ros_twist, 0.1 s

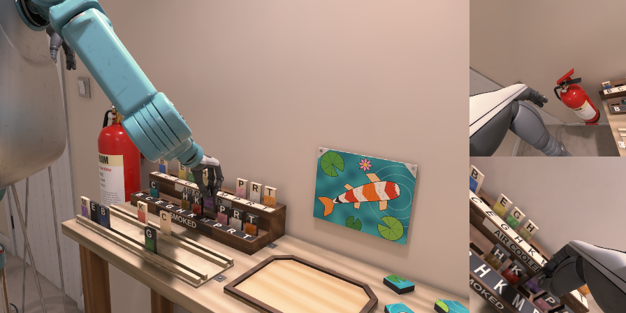R 327 -467 111, 15 -10 -98, 81 -56 18, 4, tips 15 36 124, 21 55 126, 4 56 125. L 410 -20 442, 0 0 -100, -100 0 0, 96, tips 15 12 123, 21 -106 124, 4 -106 125. Base. Camera -699 -619 489, 96 8 -26, 9 -100 3

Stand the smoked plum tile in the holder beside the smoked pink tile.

right_twist: {linear: {x: 0.003, y: -0.003, z: -0.017}, angular: {x: 0.00, y: 0.00, z: 0.00}}
right_gripper: {position: 0.000}
right_thumb: {thumb_x: 0.000, thumb_y: 0.000, thumb_z: 0.000}
right_index: {index_x: 0.000, index_y: 0.000, index_z: 0.000}
right_middle: {middle_x: 0.000, middle_y: 0.000, middle_z: 0.000}
left_twist: {linear: {x: 0.000, y: 0.000, z: 0.000}, angular: {x: 0.00, y: 0.00, z: 0.00}}
left_gripper: {position: 0.096}
left_thumb: {thumb_x: 0.000, thumb_y: 0.000, thumb_z: 0.000}
left_index: {index_x: 0.000, index_y: 0.000, index_z: 0.000}
left_middle: {middle_x: 0.000, middle_y: 0.000, middle_z: 0.000}
cmd_vel: {linear: {x: 0.000, y: 0.000}, angular: {z: 0.00}}
